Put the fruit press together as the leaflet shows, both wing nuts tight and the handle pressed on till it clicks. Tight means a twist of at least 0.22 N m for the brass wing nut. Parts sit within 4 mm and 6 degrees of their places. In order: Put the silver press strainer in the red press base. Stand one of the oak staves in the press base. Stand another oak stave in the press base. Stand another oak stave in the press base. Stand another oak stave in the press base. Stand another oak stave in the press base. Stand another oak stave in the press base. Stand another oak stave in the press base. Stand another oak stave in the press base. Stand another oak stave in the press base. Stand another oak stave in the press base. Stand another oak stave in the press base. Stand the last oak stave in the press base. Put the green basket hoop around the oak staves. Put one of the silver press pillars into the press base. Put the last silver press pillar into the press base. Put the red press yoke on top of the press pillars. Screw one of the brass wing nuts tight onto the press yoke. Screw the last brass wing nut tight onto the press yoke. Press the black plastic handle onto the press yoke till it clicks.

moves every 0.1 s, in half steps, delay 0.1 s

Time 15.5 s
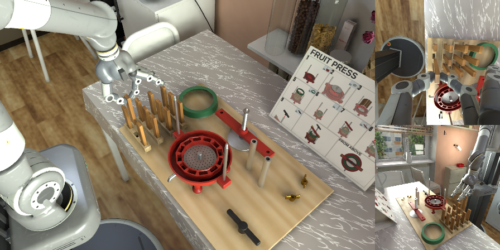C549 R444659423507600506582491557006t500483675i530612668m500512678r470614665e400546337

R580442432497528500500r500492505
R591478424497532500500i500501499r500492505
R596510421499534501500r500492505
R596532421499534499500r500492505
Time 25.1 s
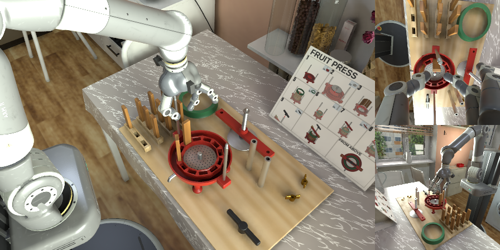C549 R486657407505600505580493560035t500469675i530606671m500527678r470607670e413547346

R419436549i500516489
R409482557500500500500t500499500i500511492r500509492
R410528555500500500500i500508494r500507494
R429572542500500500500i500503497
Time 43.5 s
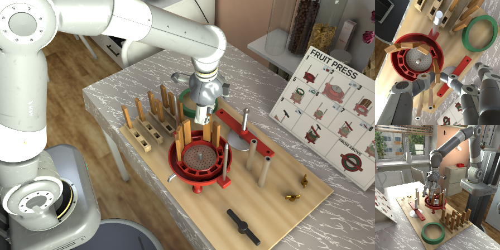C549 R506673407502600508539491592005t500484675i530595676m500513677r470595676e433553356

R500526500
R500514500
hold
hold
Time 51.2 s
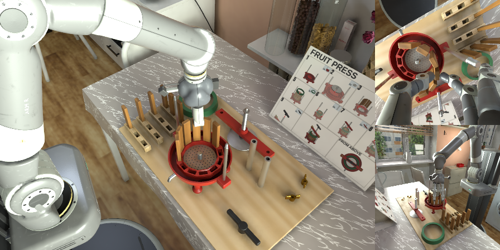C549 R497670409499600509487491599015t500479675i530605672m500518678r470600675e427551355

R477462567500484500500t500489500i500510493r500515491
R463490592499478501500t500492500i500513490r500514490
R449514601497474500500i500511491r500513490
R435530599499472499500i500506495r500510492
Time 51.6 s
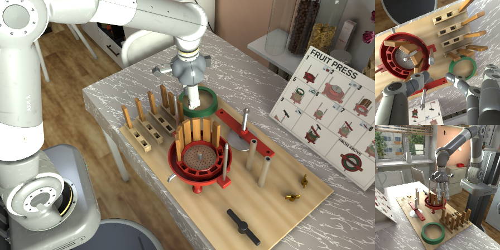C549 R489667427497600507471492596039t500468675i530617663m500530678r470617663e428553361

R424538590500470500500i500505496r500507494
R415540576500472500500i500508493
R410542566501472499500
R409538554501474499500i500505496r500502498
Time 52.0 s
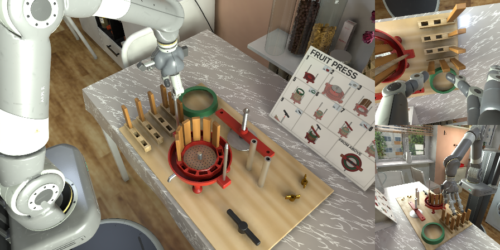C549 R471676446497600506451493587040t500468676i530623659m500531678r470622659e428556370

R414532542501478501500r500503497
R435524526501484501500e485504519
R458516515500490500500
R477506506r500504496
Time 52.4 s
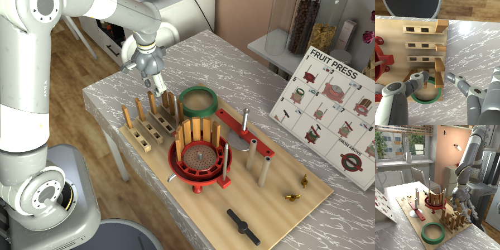C549 R456682452496600505440494580040t500468676i530624657m500531678r470622660e425557374

hold
hold
hold
hold
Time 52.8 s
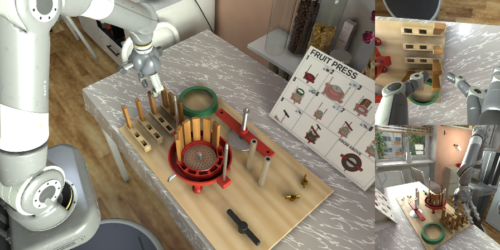C549 R455682453496600505440493580040t500468676i530624657m500531678r470622659e425557374

R500516500t500504500m500495500r500503497
R500532500
R500534500t500504500m500495500
R500526500503498500500t500504500m500495500r500503497
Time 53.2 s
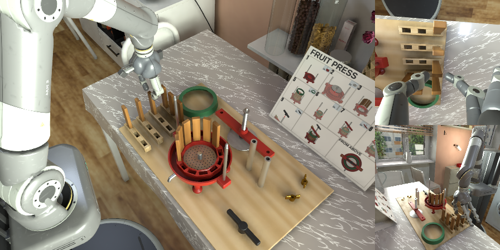C549 R455687453496600505440493580032t500471675i530624657m500526678r470621660e427559377

Rt500504500m500495500
Rt500504500m500495500
R500500500t500504500m500495500
R500496500t500504500m500495500
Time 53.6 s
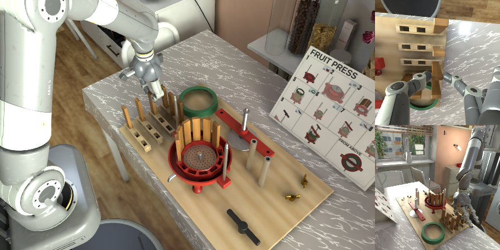C549 R455689453496600506439492579024t500474676i530624657m500522678r470621661e427559377

R501472499t500502499i500499500m500494498
R501442499500502500500t500509496i500496504m500484493r500501499
R507412496500504500500t500516494i500493506m500474488r500497503
R517396488499510499500t500518493i500492506m500473488r500493505
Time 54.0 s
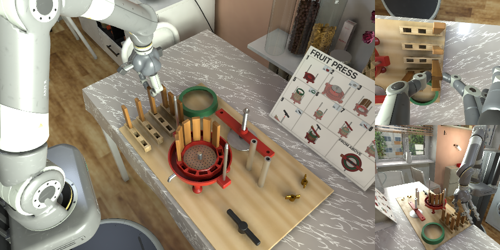C549 R456677452496600507440492580020t500475675i530621660m500519677r470619662e424556371

R538396473497522500500t500518493i500492506r500492506
R556406460499532501500i500492506r500492505
R570422448499540501500i500492505r500492505
R578434437499546501500i500492505r500492505
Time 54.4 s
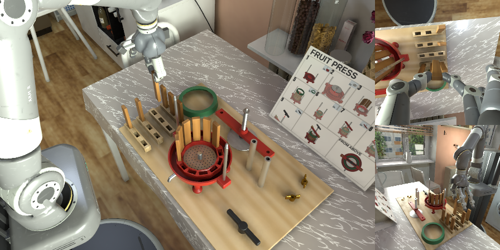C549 R467656444497600507460492591020t500476675i530611667m500519677r470609669e420551361

R580444429499550501500i500492505r500492505
R578450425500552500500i500492505r500492505
R575456420499554499500i500492505r500494503
R571462413497556500500i500493504
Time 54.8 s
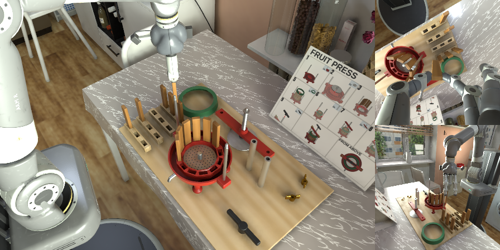C549 R484645427500600508499492600020t500476675i530602673m500519677r470600674e418549353

R566468408499556501500
R565474404500556500500r500497501
R559484399499556499500
R555496397497556500500i500499500r500497501
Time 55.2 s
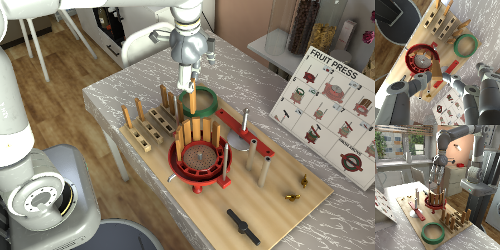C549 R498639406503600507542492590020t500476675i530598675m500519677r470597675e416548347

R549514397497554500500
R541534400499550501500
R530562415500542500500i500498501r500499500
R522586435499532499500
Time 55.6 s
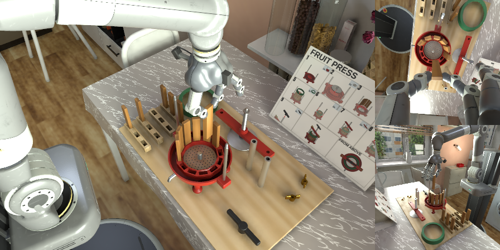C549 R507647384505600506573493568020t500476675i530597676m500519677r470595676e417548344

R512596462499520499500
R505590483499510499500
R501570493
R500546500
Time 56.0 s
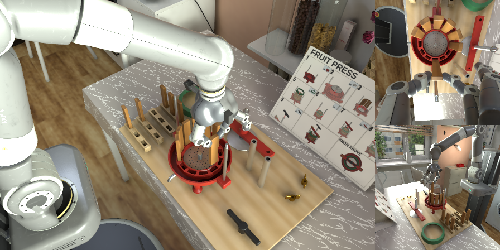C549 R509666378505600504580494560020t500476675i530595677m500519677r470594676e424549347

R497522503
R499506501
hold
hold
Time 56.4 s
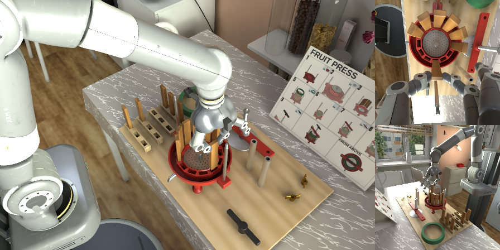C549 R509669378506600504579493560020t500476675i530595677m500519677r470594676e425550348

hold
R501504501
R501512501500500503500
R501522501
R503530500
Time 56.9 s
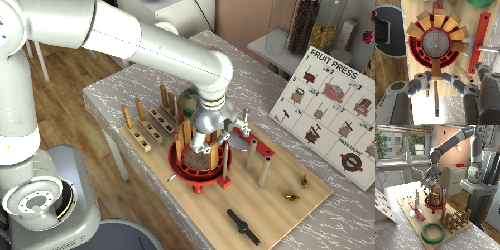C549 R509672379504600504580494560020t500476675i530595677m500519677r470594676e427550349

R500530500
R499526499
R499514499
R500504500
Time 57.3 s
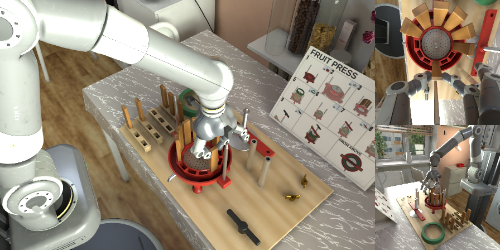C549 R509677378504600504580494560020t500476675i530595677m500519677r470594676e429551351

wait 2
Rt500509497m500486495
R500500500t500500501m500499500
Rt500498500m500501500
R501494499t500497500m500502500
R501474501t500496500m500503500
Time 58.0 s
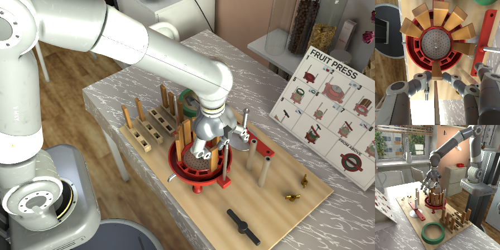C549 R509676378504600504580494560023t500474675i530595677m500521678r470594676e429551351

R502450507t500494500i500508496m500507500r500509496
R502446535i500517491m500507500r500516491
R507458571t500497500i500517490r500522488
R507476599i500516489m500503500r500519487
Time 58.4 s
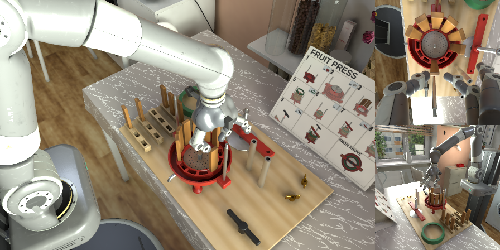C549 R510667384505600504580494560035t500469675i530606671m500527678r470605671e426551351

R500492612i500512491r500514490e516514546
R490504616501500499500i500512491
R481512618i500508493r500507494
R472516612i500505496r500505496
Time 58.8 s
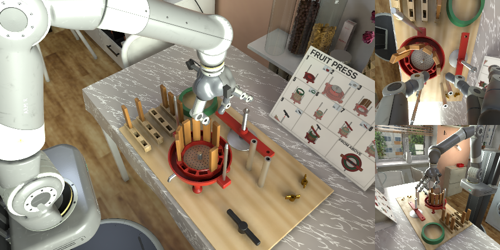C549 R509665409505600504580494560037t500468675i530621660m500529678r470620662e430554361

R462520608r500505496
R449522604503498497500r500502498
R438524599
R429524590501500499500r500501499
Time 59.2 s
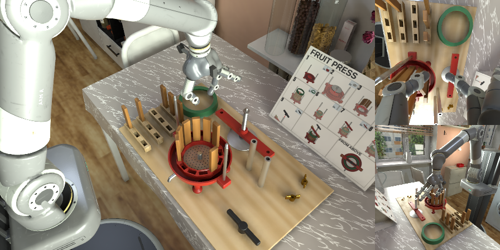C549 R500670433506600504579493561037t500468675i530625657m500529678r470623658e430558371

R424526585r500503497
R416526578501500499500
R411526569
R412524557
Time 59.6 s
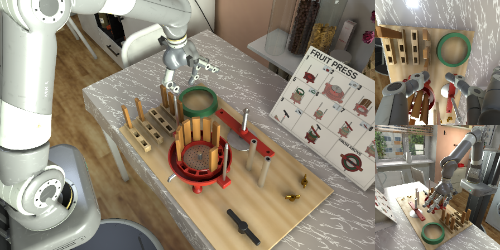C549 R482676451506600504579492560037t500468675i530625657m500529678r470623659e426560379

R423524545
R442522531503500500500
R463516518
R482508507
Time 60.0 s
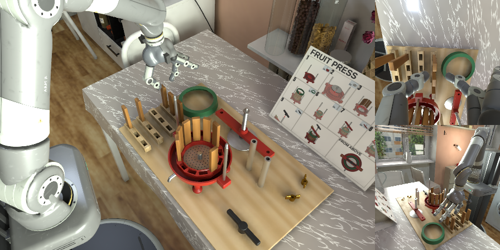C549 R467681460507600505579491560037t500468675i530625657m500529678r470623659e422561383

hold
hold
hold
hold
R500508500t500504500m500496500r500502498
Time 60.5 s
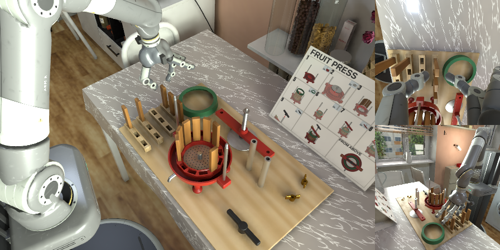C549 R466682461507600506579491560037t500468675i530625657m500529678r470623659e422561383

R501518501
R503522500m500496500
R501522499t500504500m500496500
R500518500t500504500m500496500
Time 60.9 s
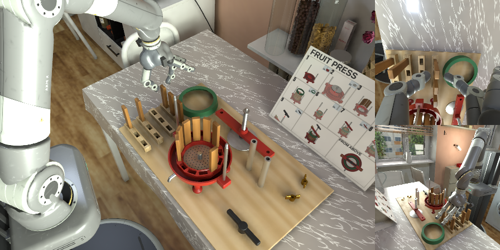C549 R466686461506600505579492560030t500472675i530625657m500525678r470622660e423562385

R500514500499500499500m500496500
R501512499t500504500m500496500
R500508500t500504500m500496500
Rm500496500
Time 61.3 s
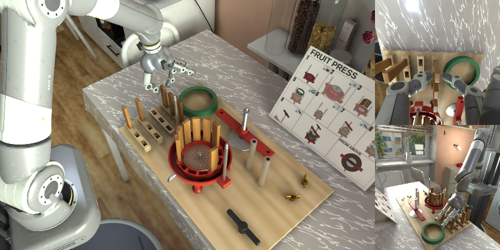C549 R466689461507600505579492560021t500476675i530625657m500521678r470621660e423563386

R500500500t500504500m500496500
Rt500504500m500496500
Rm500496500
Rt500504500m500496500
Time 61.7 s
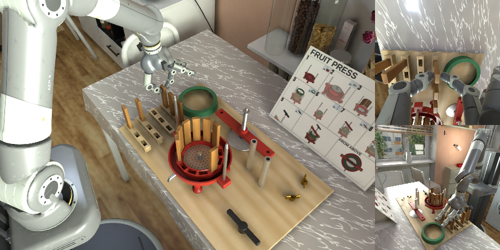C549 R466689461507600505579491560013t500480675i530625657m500516678r470621660e423563386

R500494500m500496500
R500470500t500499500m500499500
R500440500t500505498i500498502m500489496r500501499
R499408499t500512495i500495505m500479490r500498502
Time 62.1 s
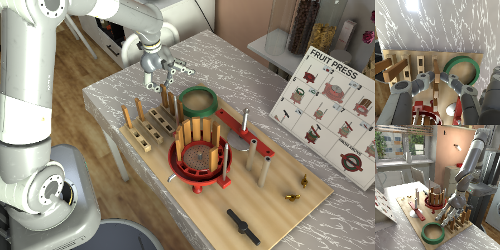C549 R466684461507600505579491560010t500481676i530625657m500515678r470621660e422561383

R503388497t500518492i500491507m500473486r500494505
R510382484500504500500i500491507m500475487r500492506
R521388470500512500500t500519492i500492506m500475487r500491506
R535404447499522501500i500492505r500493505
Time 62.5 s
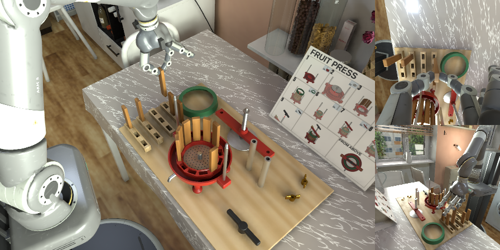C549 R467660459508600506581490558006t500483675i530616664m500512677r470614666e418555372

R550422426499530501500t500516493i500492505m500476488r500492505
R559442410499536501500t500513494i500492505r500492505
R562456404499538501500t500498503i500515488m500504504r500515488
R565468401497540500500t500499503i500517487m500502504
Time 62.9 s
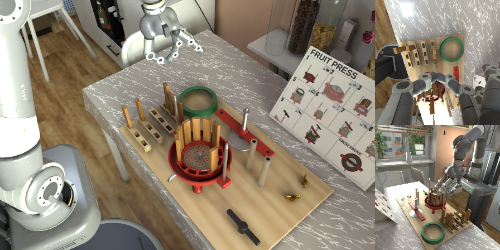C549 R478644442508600504592491538000t500488673i530607670m500505674r470605671e416551360

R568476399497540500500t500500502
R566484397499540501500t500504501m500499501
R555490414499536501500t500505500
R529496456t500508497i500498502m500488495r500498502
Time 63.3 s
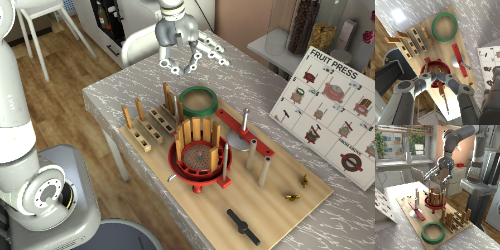C549 R493639420508600502599492508000t500487676i530624657m500508678r470624658e416549353

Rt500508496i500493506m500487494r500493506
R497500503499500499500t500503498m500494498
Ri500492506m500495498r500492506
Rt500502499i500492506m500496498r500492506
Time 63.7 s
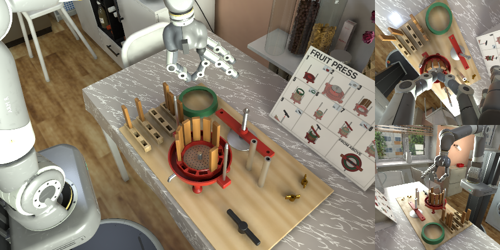C549 R494639417509600501600491503000t500488676i530618662m500507678r470618662e416549353

R499504504500498500500m500496498r500494504
R486518520500492500500t500497499i500500501m500502499r500501500
R474536539500484500500t500490500i500508494m500512500r500508494
R464554560500478500500t500485500i500511491m500518500r500512491
